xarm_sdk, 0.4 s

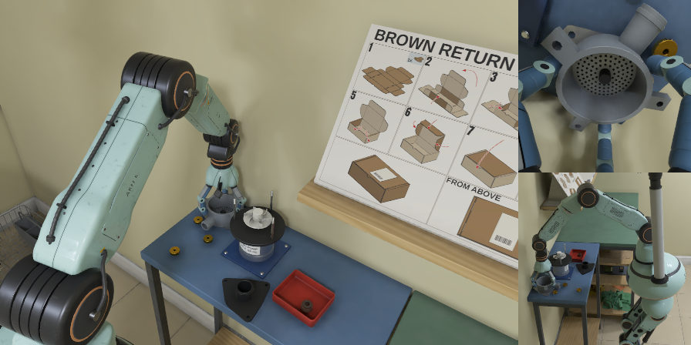R 529 152 45, 0 0 -100, -7 100 0, 94, tips 0 -56 147, 48 27 147, -47 27 146. Base. Camera -158 -442 834, 66 46 -59, 59 -81 4
arm.set_servo_cartesian([528.8, 152.5, 44.7, -179.8, 0.0, -176.3])
arm.set_gripper_position(565)
arm.move_thumb(0.0, -56.1, 146.7)
arm.move_index(48.0, 27.4, 146.7)
arm.move_middle(-47.0, 27.3, 146.4)
base.move(0.0, 0.0, 0.0)

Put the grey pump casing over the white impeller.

arm.set_servo_cartesian([528.8, 152.5, 59.9, -179.8, 0.0, -176.3])
arm.set_gripper_position(458)
arm.move_thumb(0.0, -31.1, 143.7)
arm.move_index(17.0, 9.4, 139.7)
arm.move_middle(-16.0, 9.3, 139.4)
base.move(0.1, 0.0, 0.0)
